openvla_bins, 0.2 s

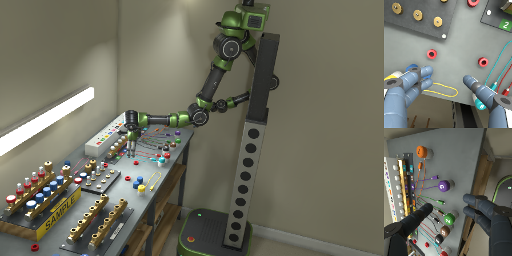R -4 -40 2442, -64 64 43, 76 59 25, 50, tips 0 -34 145, 12 33 147, -12 33 147. L -324 132 1983, -10 91 41, 6 -41 91, 50, tips 0 34 145, 12 -33 147, -12 -33 147. Base. Camera 1119, 10 -90 -41

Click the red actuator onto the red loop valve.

128 128 128 128 128 128 100 128 128 128 128 128 128 128 128 128 128 128 128 128 128 128 102 128 128 128 128 128 128 128 128 128 138 120 125
